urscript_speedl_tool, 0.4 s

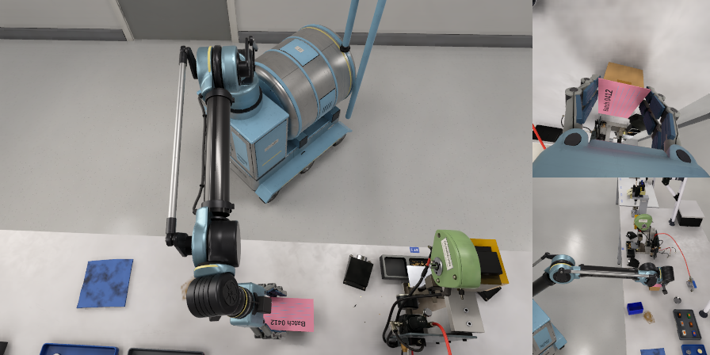R 6 878 106, 47 88 -2, 5 0 100, 81. Camera 938, -2 87 49, 100 2 0

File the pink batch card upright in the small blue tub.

speedl(in_tool([-0.001, 0.000, 0.001, 0.00, 0.00, 0.00]), a=5)
rq_move(96)
